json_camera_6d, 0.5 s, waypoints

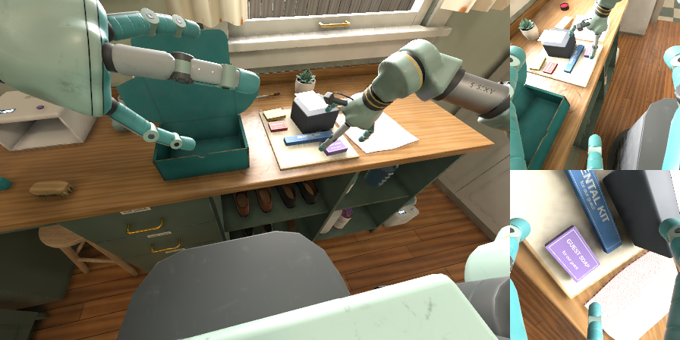R 250 -117 577, -12 27 95, 70 -66 28, 140, tips 0 -78 147, 67 39 147, -67 39 147. L -63 -97 227, 75 -7 66, 65 24 -72, 142, tips 0 82 147, 71 -41 147, -71 -41 147. Base. Camera 445, 0 -64 -77
{"right": {"position": [0.250, -0.117, 0.577], "rotation": [-0.708, -0.698, 0.110, 0.696, -0.662, 0.280], "gripper": 0.140, "thumb": [0.000, -0.078, 0.147], "index": [0.067, 0.039, 0.147], "middle": [-0.067, 0.039, 0.147]}, "left": {"position": [-0.063, -0.097, 0.227], "rotation": [0.112, -0.968, -0.224, 0.652, 0.241, -0.719], "gripper": 0.142, "thumb": [0.000, 0.082, 0.147], "index": [0.071, -0.041, 0.147], "middle": [-0.071, -0.041, 0.147]}, "base": [0.000, 0.000, 0.000]}

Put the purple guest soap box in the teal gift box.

{"right": {"position": [0.250, -0.111, 0.588], "rotation": [-0.708, -0.698, 0.110, 0.695, -0.662, 0.280], "gripper": 0.103, "thumb": [0.000, -0.062, 0.147], "index": [0.051, 0.030, 0.147], "middle": [-0.051, 0.030, 0.147]}, "left": {"position": [-0.063, -0.097, 0.227], "rotation": [0.112, -0.968, -0.224, 0.652, 0.242, -0.718], "gripper": 0.142, "thumb": [0.000, 0.082, 0.147], "index": [0.071, -0.041, 0.147], "middle": [-0.071, -0.041, 0.147]}, "base": [0.000, 0.000, 0.000]}
